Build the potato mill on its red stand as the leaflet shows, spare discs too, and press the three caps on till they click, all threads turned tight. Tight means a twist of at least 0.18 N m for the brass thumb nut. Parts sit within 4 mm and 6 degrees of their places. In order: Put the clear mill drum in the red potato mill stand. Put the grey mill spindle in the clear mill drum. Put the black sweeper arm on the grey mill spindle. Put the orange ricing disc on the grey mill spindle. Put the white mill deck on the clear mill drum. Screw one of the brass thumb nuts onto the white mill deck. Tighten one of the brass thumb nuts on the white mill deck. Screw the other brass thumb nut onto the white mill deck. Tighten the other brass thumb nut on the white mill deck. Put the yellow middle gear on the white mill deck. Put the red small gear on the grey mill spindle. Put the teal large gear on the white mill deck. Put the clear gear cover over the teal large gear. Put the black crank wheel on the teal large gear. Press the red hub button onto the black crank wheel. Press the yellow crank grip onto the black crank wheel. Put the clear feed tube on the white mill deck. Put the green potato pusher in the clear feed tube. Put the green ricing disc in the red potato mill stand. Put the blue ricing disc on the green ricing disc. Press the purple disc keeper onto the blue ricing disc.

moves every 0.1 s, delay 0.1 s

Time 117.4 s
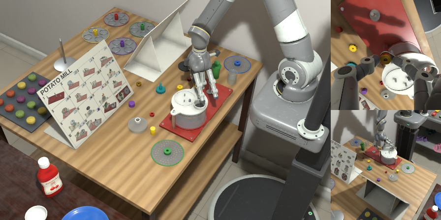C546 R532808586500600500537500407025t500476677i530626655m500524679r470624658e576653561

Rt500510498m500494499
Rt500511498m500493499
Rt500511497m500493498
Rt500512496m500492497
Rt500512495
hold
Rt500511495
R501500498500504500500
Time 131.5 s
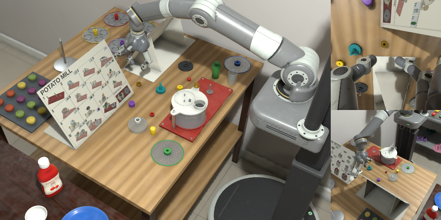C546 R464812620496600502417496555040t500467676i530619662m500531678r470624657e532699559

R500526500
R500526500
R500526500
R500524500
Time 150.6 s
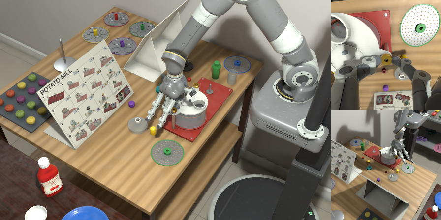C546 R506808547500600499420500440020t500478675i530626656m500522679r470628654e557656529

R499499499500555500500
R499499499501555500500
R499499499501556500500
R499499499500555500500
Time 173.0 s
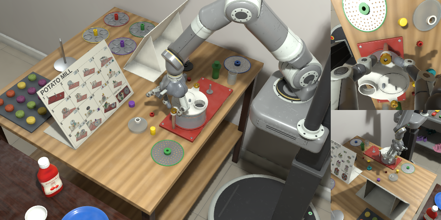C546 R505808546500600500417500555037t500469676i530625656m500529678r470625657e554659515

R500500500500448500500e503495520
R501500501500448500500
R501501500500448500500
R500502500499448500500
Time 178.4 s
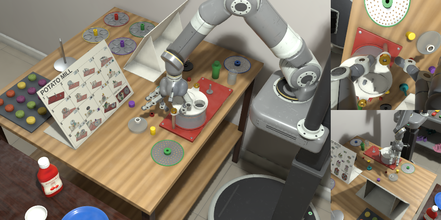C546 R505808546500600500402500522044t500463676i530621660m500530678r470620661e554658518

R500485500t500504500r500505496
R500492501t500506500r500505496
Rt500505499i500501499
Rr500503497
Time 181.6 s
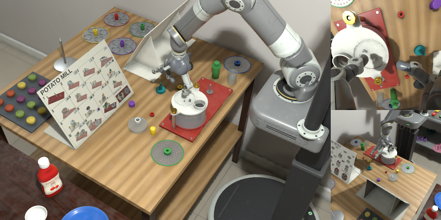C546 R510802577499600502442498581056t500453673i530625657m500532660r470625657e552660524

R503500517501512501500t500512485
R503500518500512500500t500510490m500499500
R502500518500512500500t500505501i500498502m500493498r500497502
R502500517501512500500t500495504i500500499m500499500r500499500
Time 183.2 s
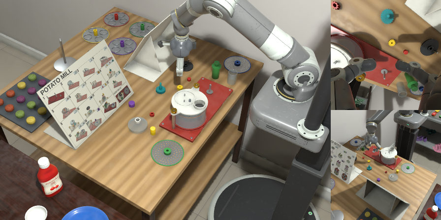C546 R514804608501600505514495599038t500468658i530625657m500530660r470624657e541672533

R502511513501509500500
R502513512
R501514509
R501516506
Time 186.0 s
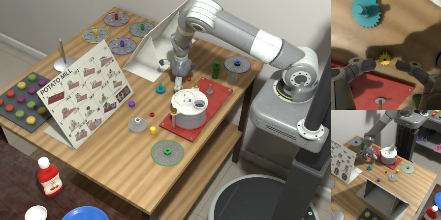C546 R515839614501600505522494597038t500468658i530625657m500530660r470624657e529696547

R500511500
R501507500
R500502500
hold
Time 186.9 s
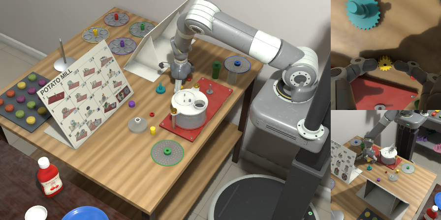C546 R515842614501600505522495598030t500472658i530625657m500525660r470624657e529698548

Rt500502500
Rt500503500m500496500
Rt500503500m500496500
Rt500499500m500499500
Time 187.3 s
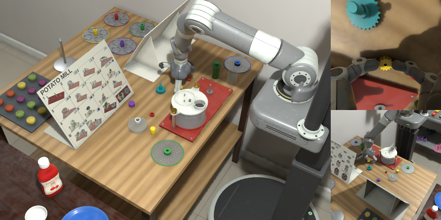C546 R515842614501600505522495598024t500474658i530625657m500522660r470624657e529698548

Rt500500499i500496503m500498499r500497503
Ri500494505r500493506
Rt500502499i500493506m500497499r500493506
Ri500493506r500494504
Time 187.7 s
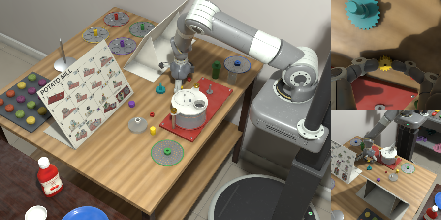C546 R515842614501600505522494597024t500474657i530620661m500521660r470619662e528698548

R500497500i500492506r500495504
R500492500i500495503r500495504
R500489500i500497502m500497499r500495503
R500489500i500498501r500497502
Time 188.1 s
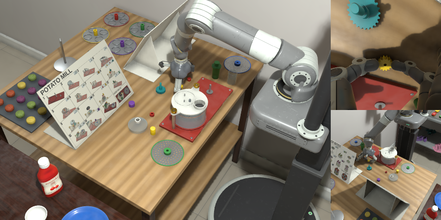C546 R515839614501600505522494597023t500474657i530612666m500521660r470613667e529696547

R500492500499500500500
R500496500r500499500
hold
hold
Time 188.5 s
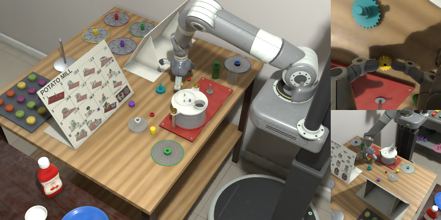C546 R515837614501600505522495598023t500474657i530611667m500521660r470610668e530694547

R500487500
R500473499
R501462494
R502458488500499499500
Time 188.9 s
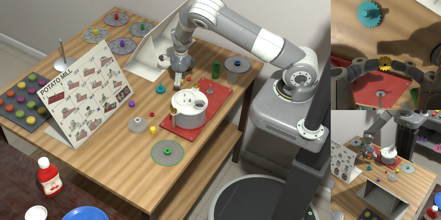C546 R515827613501600505522495598023t500474657i530611667m500521660r470610667e533687543

R501461477500493499500
R502468465500486499500
R503475458500482499500e519470471
R503482454500481499500e519473472
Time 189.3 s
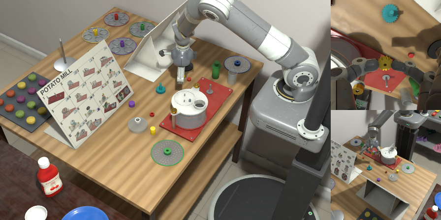C546 R516812599500600506503494600023t500474657i530611667m500521660r470610667e541672531

R502486453499481499500e521475474
R502486453499481499500e523477476
R503486453500481499500e524478476
R503487453500481500500e524480478
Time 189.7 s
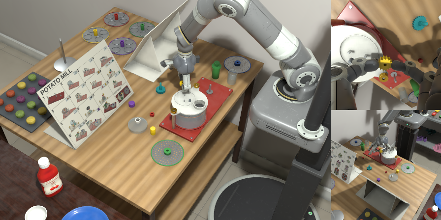C546 R517805578499600506474494596023t500474657i530611667m500521660r470610667e551661520

R503492457499483500500
R503499465499487499500
R501508480499493499500
R500514494
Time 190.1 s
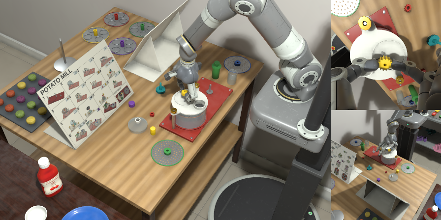C546 R517805563498600505455494589023t500474657i530611667m500521660r470610667e557656514

R500514500
R500510501
R500505500500500500500
hold
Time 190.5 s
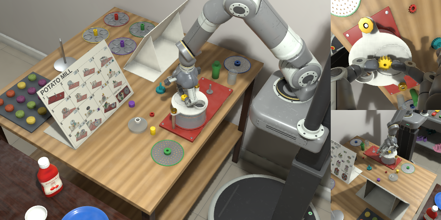C546 R517809563498600505455495589023t500474657i530611667m500521660r470610667e553659516

hold
hold
R501503501
R500506501500499500500
R500507501
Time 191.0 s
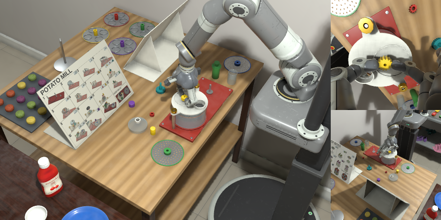C546 R517810563498600505455495589023t500474657i530611667m500521660r470610667e552660516

R500506500
R500506500
R500506500
R500504500
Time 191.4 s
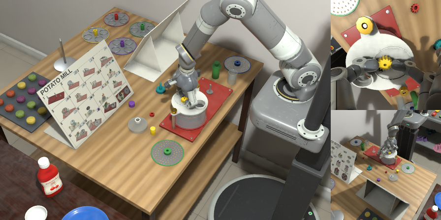C546 R517813563498600505454495589023t500474657i530611667m500520660r470610667e551661517

hold
hold
Rm500498499
Rt500500501m500499500
Rt500498500m500501500
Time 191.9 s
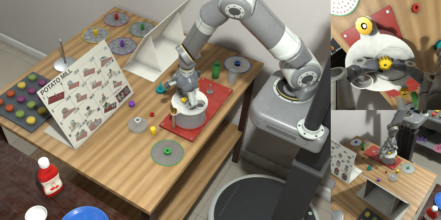C546 R517813563498600504454495589023t500475656i530611667m500521660r470610667e551661518

Rt500497500m500503500
Rt500495501m500504500
Rt500492502i500504497m500507500r500504497
Rt500491503i500509494m500506500r500509494
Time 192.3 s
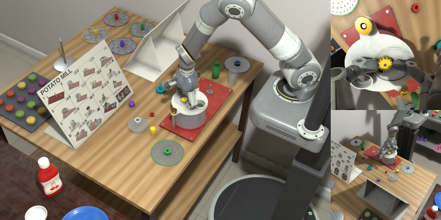C546 R517814563498600505454495589028t500473656i530611667m500524660r470610667e551661518

Rt500491503i500510493r500509494
Rt500492503i500509493r500508495
Rt500493503r500506495
R500497500501500500500i500503497r500504496
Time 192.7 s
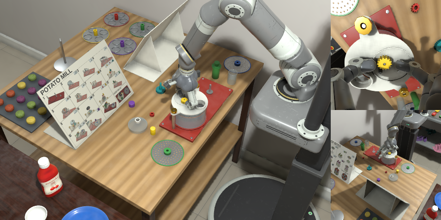C546 R517813563498600504454495589039t500467656i530622659m500529660r470621660e551661518

R500488500t500495503i500502498
R501486500t500500502r500502498
R501492500t500504500
Rt500505499
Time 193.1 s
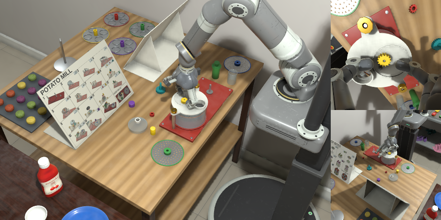C546 R517809563498600505454494589043t500463659i530624657m500529660r470624657e554659516

R499500500t500504499
Rt500503499
R497495500500501500500t500501499m500499500
R489487502500502500500t500502499i500497503m500497499r500497503
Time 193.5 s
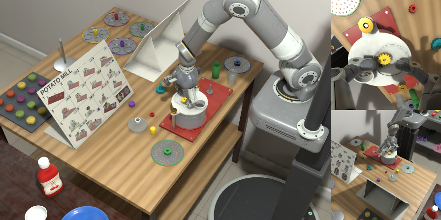C546 R517809563498600505455494589038t500468658i530624657m500529660r470624657e554658515

R476490503500504500500t500503500i500501500m500497500r500501500
R462504505500508500500t500501500i500500501m500498500r500500501
R452515507500511500500t500502499i500497502m500498499r500495504
R449518508500511501500t500500499i500501499m500499500r500499500e467536493
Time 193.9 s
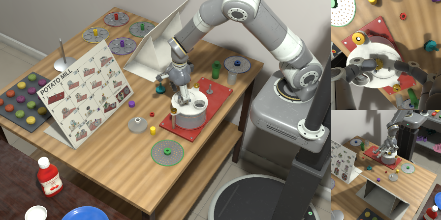C546 R504808565499600505463494593034t500469658i530623658m500527660r470625657e546666512

R455519507500510501500t500501499i500498501m500497499r500499500
R462523505501509501500t500502501i500503498m500500501r500506494
R470527505501507502500t500501500i500500501m500498500r500506495
R481530503t500502501i500502498m500501501r500507494
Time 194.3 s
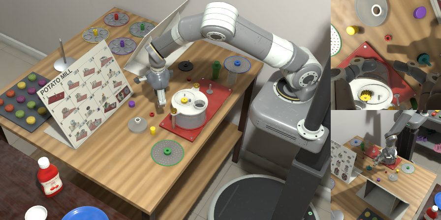C546 R485818568500600506478494597031t500471658i530624658m500525660r470618663e533683511

R491529502r500504497
R497527501i500502498r500503497
R500526500
R500524500
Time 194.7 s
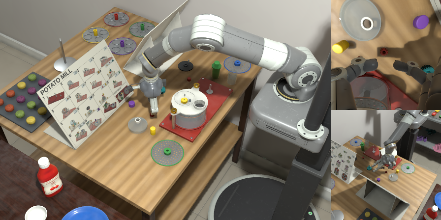C546 R481830569499600506479494598030t500472658i530621660m500525660r470623659e528692514

R500517500
hold
R501501500
hold
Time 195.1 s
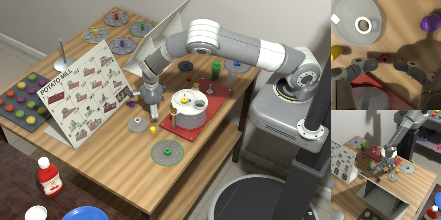C546 R481836569499600506479493598030t500472658i530623659m500526660r470624657e527694515

hold
R500506501
R500512502
R500514501
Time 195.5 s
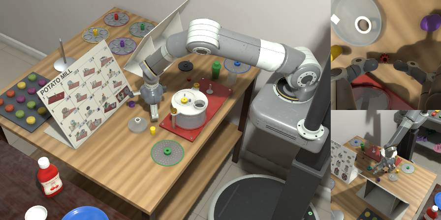C546 R481838569499600506479493598030t500472658i530623659m500526660r470624657e526696516

R500512500
R500507500
hold
hold
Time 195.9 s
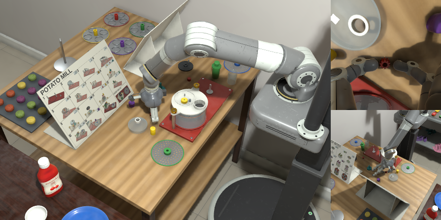C546 R481842569498600506479494598030t500473658i530623659m500526660r470624657e525698517

Rt500504500i500502498m500495500
hold
Rt500504500m500495500
Rt500503500i500502498m500495500
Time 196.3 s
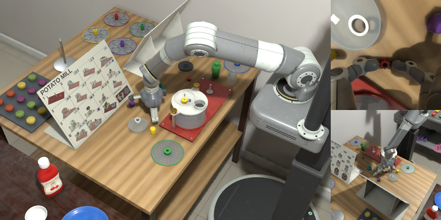C546 R481842569498600506479494598022t500476657i530622659m500521660r470624657e525698517

Rt500503500m500495500
Rm500495500
Rt500503501m500495500
Rt500499500m500498499r500499501
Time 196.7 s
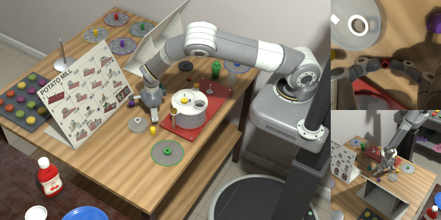C546 R481842569498600506479494598016t500478658i530622660m500517661r470624657e525698517

Rt500500499i500499500m500498498r500495505
Rt500500499i500498502r500493506
Rt500502500i500498502m500496499r500493506
Ri500499500
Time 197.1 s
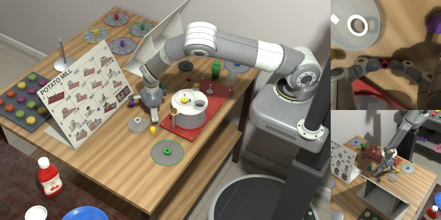C546 R481842569498600506479493598016t500477657i530618663m500516660r470618662e525698517

R501497500i500499500r500496503
R501493500
R500489500i500494504m500497498
R499488500r500498501
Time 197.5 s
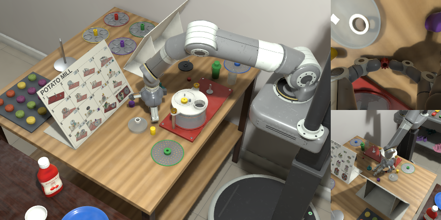C546 R481840569498600506479493598015t500477658i530615664m500516661r470614666e526696516

R500491500
Rr500497502
hold
hold
R499485500
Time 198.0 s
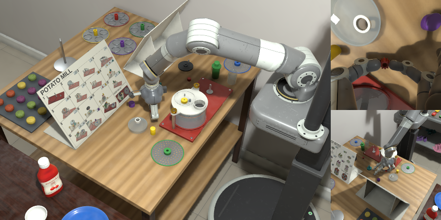C546 R481837569498600506479493598015t500477658i530611667m500516660r470611667e527695516

R500469500e509482492
R503457500e514474490
R505454499e517471491
R509461499499497499500e517473495
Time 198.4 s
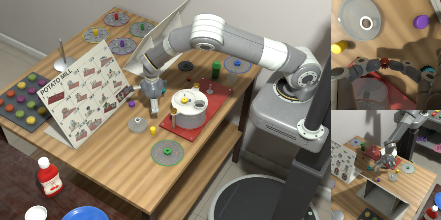C546 R482823569498600507479493598015t500477658i530611668m500516660r470611668e533683512

R512472499499492499500e516477500
R513482499500482499500e515478507
R514488498500472499500e515478514
R515491498500467499500e514479517
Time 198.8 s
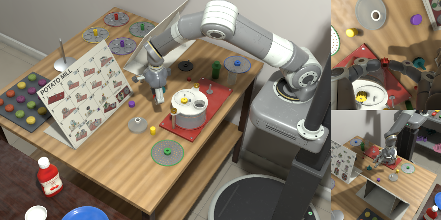C546 R487812568497600506459494591015t500477658i530611668m500516660r470611668e540673515

R515493499499466499500e514481518
R515494498499467499500e514483519
R516496498500468499500
R517496498500468499500
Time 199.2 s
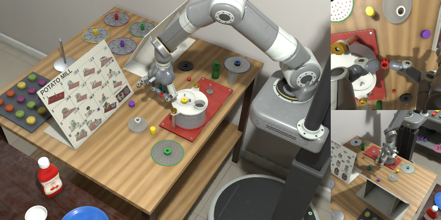C546 R494809567496600503419495558015t500477658i530611668m500516660r470611668e547664523

R517497498499467499500
R517497498499467499500
R516497498500468499500
R516498498500468499500
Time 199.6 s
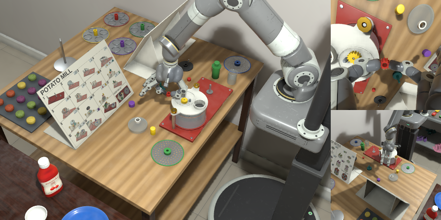C546 R501807566496600500401496510015t500477658i530611668m500516660r470611668e553659531

R517498498500468499500
R516497498500467499500
R517497498500467499500
R517498498500468500500
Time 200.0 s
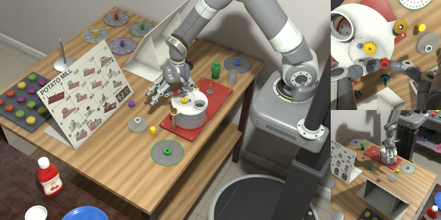C546 R509806565497600499409497460015t500477658i530611668m500516660r470611668e560655537

R516498498500468500500e512494509
R516497498500467499500
R516497497500467499500
R516498498500468500500
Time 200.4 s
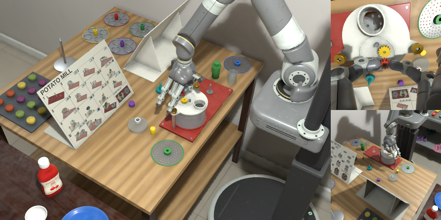C546 R516805564498600498441497420015t500477658i530611668m500516660r470611668e565652541

R516499498500469500500
R513502498501476500500
R509507498500485500500
R504510499500493499500
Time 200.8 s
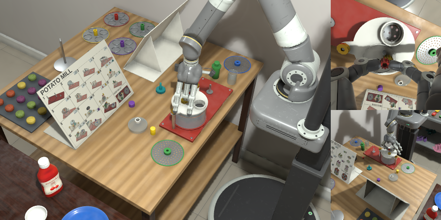C546 R522805563499600498479498402015t500477658i530611668m500516660r470611668e569651545

R501510501t500503498m500498499
R500506500
hold
hold
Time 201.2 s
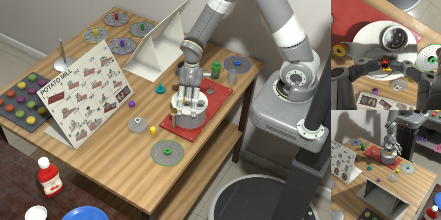C546 R523809562500600498482498402015t500478657i530611668m500516660r470611668e566653546

hold
R501503501498500501500
R502506501497500501500
R502507501498500501500
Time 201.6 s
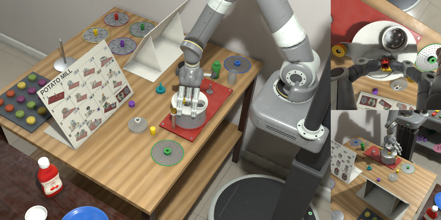C546 R523810563499600496482496402015t500478657i530611668m500517660r470611668e566653548

R500507500
R500508499
R500507500
R500504501
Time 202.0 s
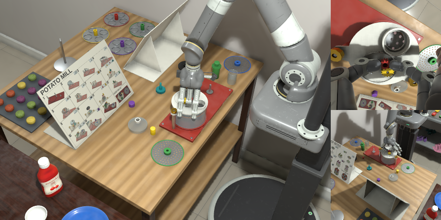C546 R524813562498600495482495402015t500478657i530611668m500517660r470611668e565655550

hold
hold
Rt500501500m500498500
Rt500499500m500499500
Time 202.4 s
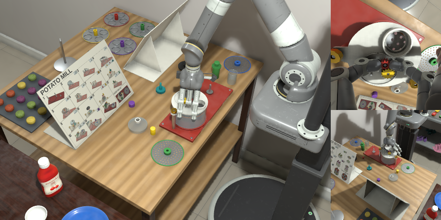C546 R523814563498600495482495402015t500478657i530611668m500517660r470611668e564655550

Rt500498500m500502500
Rt500497500m500503500
Rt500496500m500505500
Rt500494500i500504497m500509500r500504497
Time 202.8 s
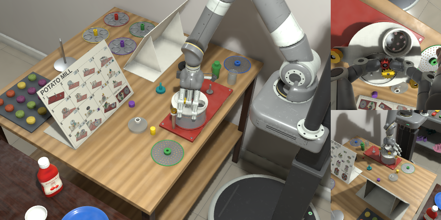C546 R523814563498600495482495402019t500476657i530611668m500518660r470611668e564655550

Rt500497500i500509494m500509500r500509494
Ri500511492m500508500r500510492
Rt500500501i500508493m500506501r500509493
Ri500505496r500506495
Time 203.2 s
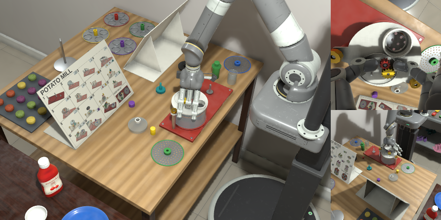C546 R524814563498600495482495402031t500472657i530620661m500527659r470619661e564655550

R500495500m500502501
R500486500i500502498m500501501r500501499
R501485500m500498500
R501493500i500502498m500497500
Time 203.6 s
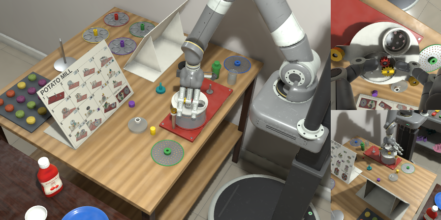C546 R523810563498600495482495402034t500472658i530623659m500529660r470624658e568653549

Ri500503497m500497500r500502498
Ri500503497
Ri500505496
R498494502t500500499i500503497m500498499r500502498
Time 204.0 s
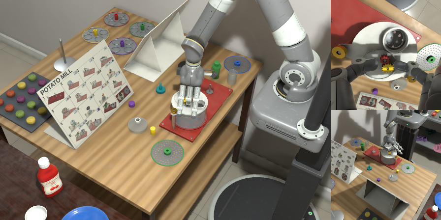C546 R524809563498600495482495402031t500472658i530620661m500526660r470623659e568653549

R494485508t500501499i500501499m500497499r500499501
R487486518t500501500i500504496m500499500r500503497e502499500
R478496530i500505496
R472506538r500503497
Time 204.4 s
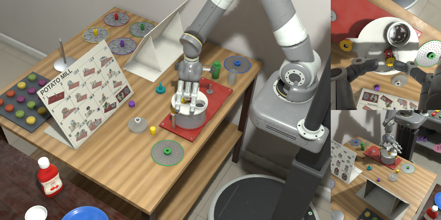C546 R519804568498600495482495402028t500473658i530621661m500524660r470622659e568653550

R470508541499500499500r500504497
R472508541i500501499
R472507540r500502498
R471508540
